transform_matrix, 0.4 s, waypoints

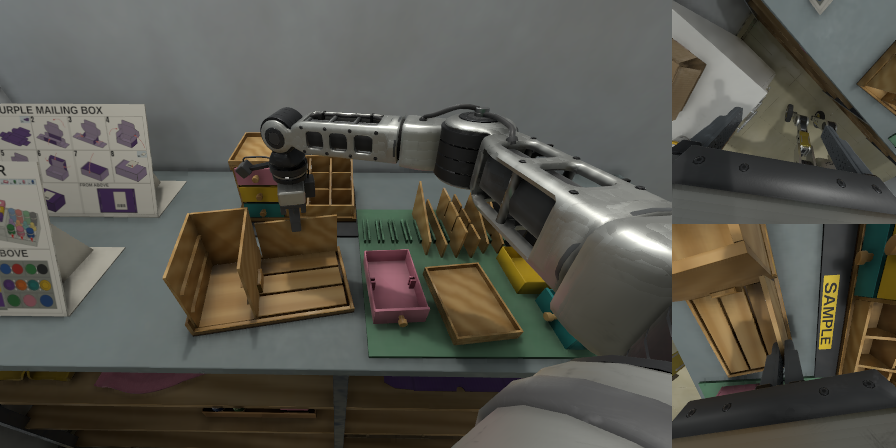R 547 -188 950, 1 0 -100, 94 -34 1, 4. L 401 340 1158, 0 0 -100, 0 -100 0, 110. Base. Head -30 41. Camera 113 -41 1343, 65 -37 -66, -49 -87 0
right matrix: 0.343 0.939 0.006 0.547 0.939 -0.343 0.000 -0.188 0.002 0.005 -1.000 0.950; gripper: 0.004
left matrix: 1.000 0.001 0.000 0.401 0.001 -1.000 0.000 0.340 0.000 0.000 -1.000 1.158; gripper: 0.110
base: 0.000 0.000 0.000
head: -0.517 0.718

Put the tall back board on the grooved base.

right matrix: 0.343 0.939 0.005 0.546 0.939 -0.343 0.000 -0.188 0.002 0.004 -1.000 0.942; gripper: 0.000
left matrix: 1.000 0.001 0.000 0.401 0.001 -1.000 0.000 0.339 0.000 0.000 -1.000 1.158
